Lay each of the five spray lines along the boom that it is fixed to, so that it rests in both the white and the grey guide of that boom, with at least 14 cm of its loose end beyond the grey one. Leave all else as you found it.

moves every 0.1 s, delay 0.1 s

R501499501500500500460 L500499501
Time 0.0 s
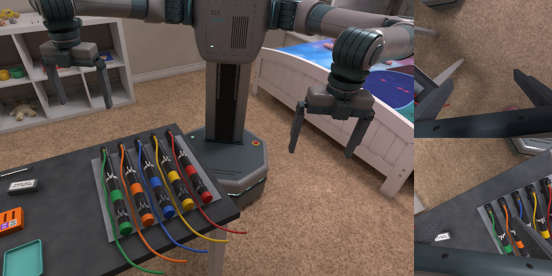C539 R413606414500600500599500487128e375550490 L573616375500600500599500487128e633560434

R507501497500505500460
R516503490500512499460
R524506484500519499460 L501499501
R529507481500523499460
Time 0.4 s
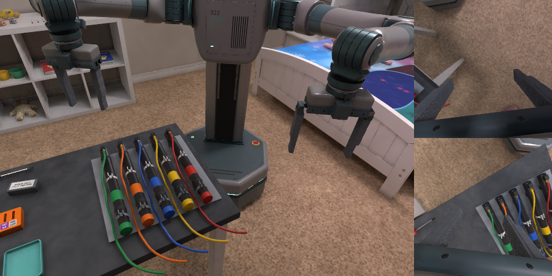C539 R416606412501600500598499479072e376550488 L572615375500600500599500487128e633560434

R531508480500524499469
R532507480500525499500
R532508479500525499500
R532508479500525498500
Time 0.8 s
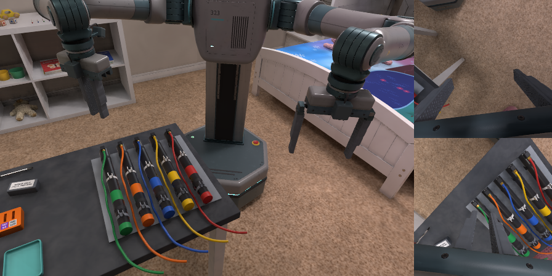C539 R426609405502600500588499453026e382551480 L573616375500600500599500487128e633560434

R532508479499525498500
R532507479499525498500e523499475
R532507479499524499500
R532508479500524499500
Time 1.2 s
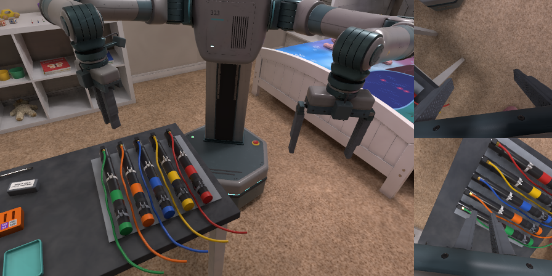C539 R436612398504600500571497430026e388551472 L573616375500600500599500487128e633560434

R531508480500525499500
R531508479500525498500
R531508479499525498500
R531508479499525499500
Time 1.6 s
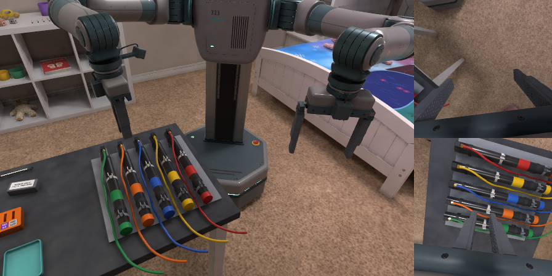C539 R446615391505600499549497413026e396551464 L573616375500600500599500487128e633560434

R531508479499525499500
R532508479500525499500
R531508479500525498500
R531508480500524498500
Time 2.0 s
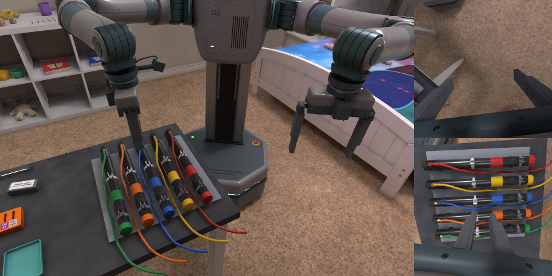C539 R455618384505600498525496403026e405552457 L573616375500600500599500487128e633560434

R531508479499524498500
R531508479499524499500
R531508479499525499500
R531508479499525499500e536503482
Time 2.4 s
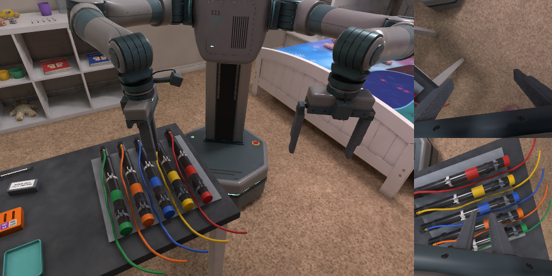C539 R467621376506600496494497400026e415553451 L573616375500600500599500487128e633560434

R531508479499525499500
R530507479500525499500
R530507479500525498500
R530508480499525498500
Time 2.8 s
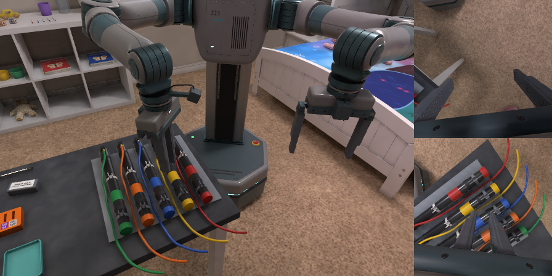C539 R476623370506600495469497405026e426554446 L573616375500600500599500487128e633560434

R530508480499525499500
R530508479499525499500
R530507479499525499500
R530508479499525499500
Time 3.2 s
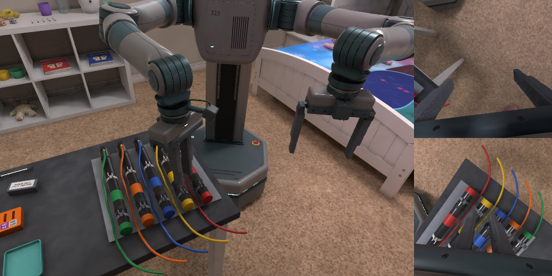C539 R486626363506600493443498418026e439556441 L573616375500600500599500487128e633560434

R528510481499524499500
R524514484499524499500
R518518488499524499500
R511523493499523499500
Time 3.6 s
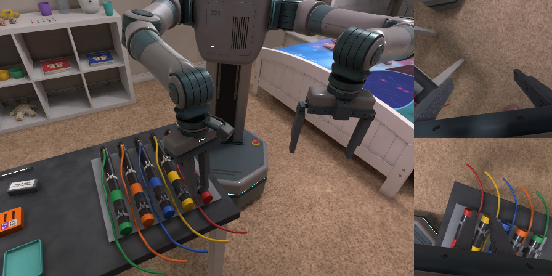C539 R497631355505600492420499439026e454560438 L573616375500600500599500487128e633560434

R506520497499518499500
R502512499
hold
hold
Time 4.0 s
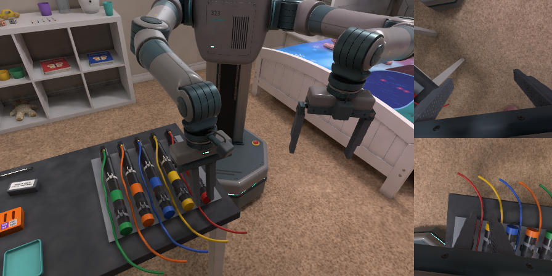C539 R499637353504599490410499456026e460564438 L573616375500600500599500487128e633560434

hold
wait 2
R498499503
R498498504
hold
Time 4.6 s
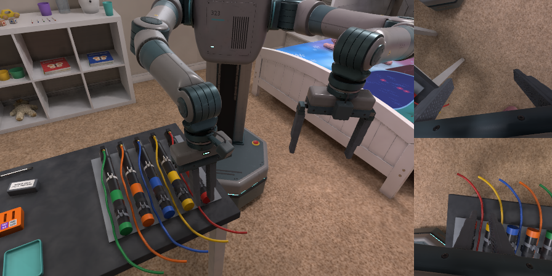C539 R499637353504599490410499456026e460564438 L573616375500600500599500487128e633560434

hold
hold
R499513503501500499500
R499526503
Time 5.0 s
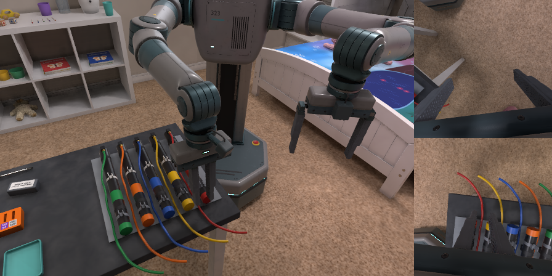C539 R499637354504599490410499456026e459564438 L573616375500600500599500487128e633560434

R499536504
R499536503
R499530502
R499521502
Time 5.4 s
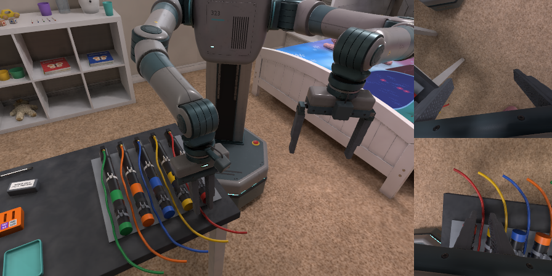C539 R498648354505600491410501456026e459570437 L573616375500600500599500487128e633560434

R499512502
hold
hold
R499499502
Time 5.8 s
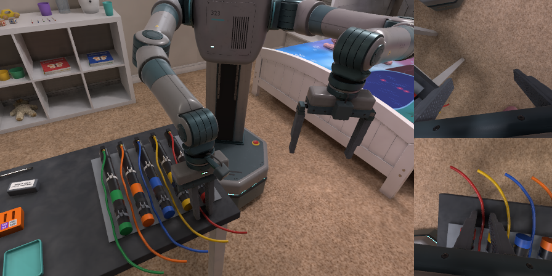C539 R498653354505599491410500456026e460573438 L573616375500600500599500487128e633560434

hold
hold
R499498502500501500474
hold
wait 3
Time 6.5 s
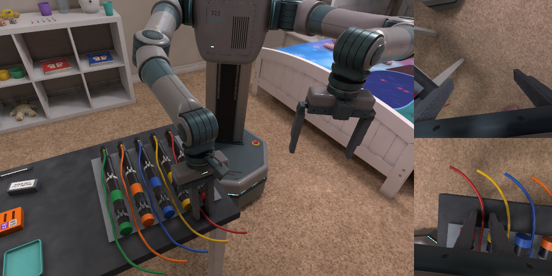C539 R498653354505599491410500457026e460573438 L573616375500600500599500487128e633560434

hold
hold
hold
R500492502
R500481502
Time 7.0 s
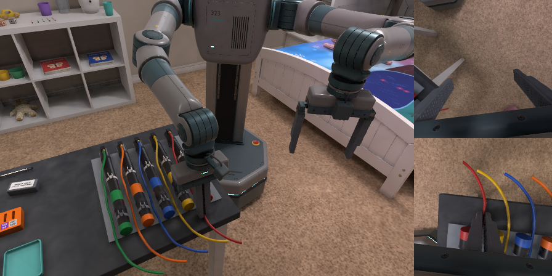C539 R498652354505600491410500457005e460573437 L573616375500600500599500487128e633560434

R501466502
R501454501
R504449503
R507450504
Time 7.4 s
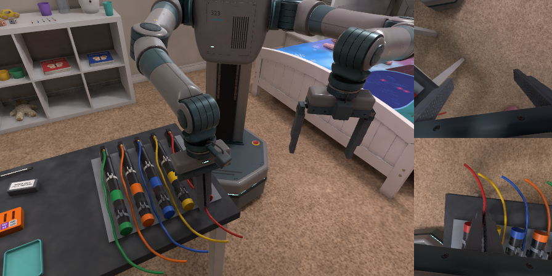C539 R499642354505599491410500457005e459568437 L573616375500600500599500487128e633560434

R511458507
R514468508
R513478508
R509488506
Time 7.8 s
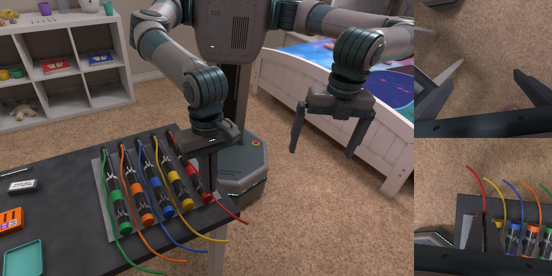C539 R503629356504600491410500457005e460560438 L573616375500600500599500487128e633560434

hold
hold
hold
hold
R501509498
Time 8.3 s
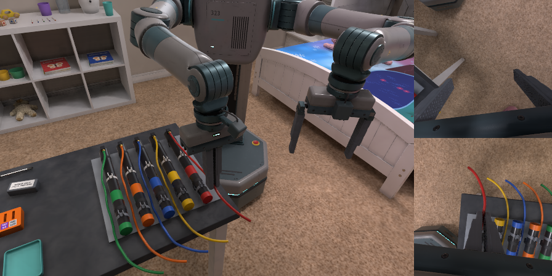C539 R504627357504600492410500457005e461558438 L573616375500600500599500487128e633560434

R502520496
R502528495
R502529495
R502528497
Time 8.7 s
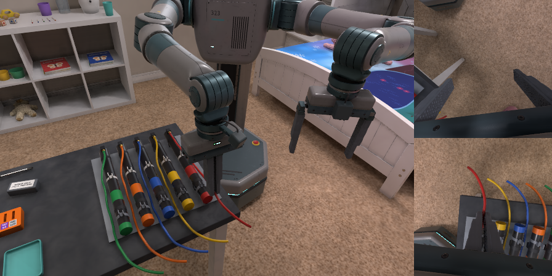C539 R505633356504600492410501457005e463561438 L573616375500600500599500487128e633560434

R501525498
R500524499
R499521499
R499515499
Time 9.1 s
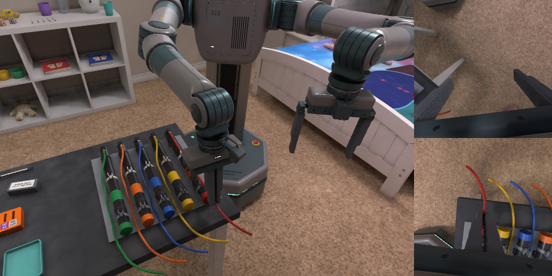C539 R505641355504600492410501457005e465567437 L573616375500600500599500487128e633560434

hold
hold
R500500500
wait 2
R499500501
